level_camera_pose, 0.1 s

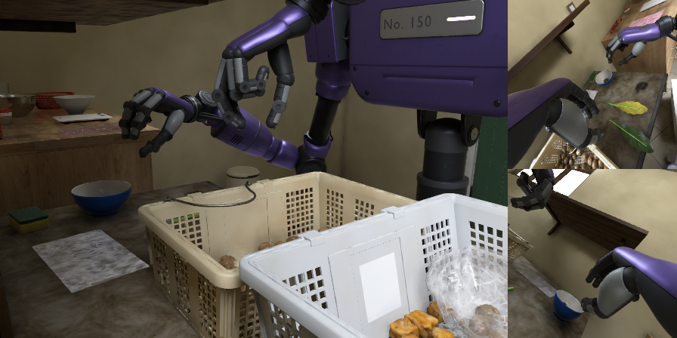R -323 226 1180, -41 61 -68, -30 -79 -53, 47, tips 26 45 217, 42 118 219, 11 118 219, -17 72 114, -38 69 104. L 4 129 945, 0 100 0, 100 0 1, 44, tips 26 -47 218, 41 -117 220, 11 -117 219, -17 -70 115, -37 -69 104. Camera 395, 0 25 97, 100 0 0
R419556545459561432470421447047t500500500i500500500m500500500r500500500l500500500 L501532486500600500600500501044t500500500i500500500m500500500r500500500l500500500

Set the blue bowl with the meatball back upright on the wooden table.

R419555546459561432470421447046t500499500r500500501 Lr499500500l500500499
